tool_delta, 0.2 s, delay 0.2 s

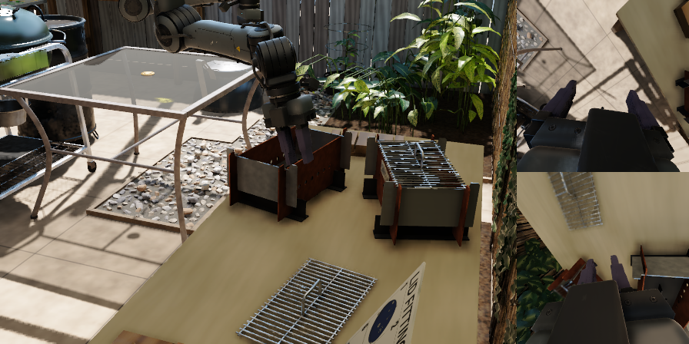R 85 452 1102, 24 96 -15, -80 29 52, 30. L -30 385 1883, 0 100 0, 34 0 -94, 94. Base. Camera 661, 0 40 91, 100 0 0

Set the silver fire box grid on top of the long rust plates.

R580447502512500499500 L500500500 B500500500
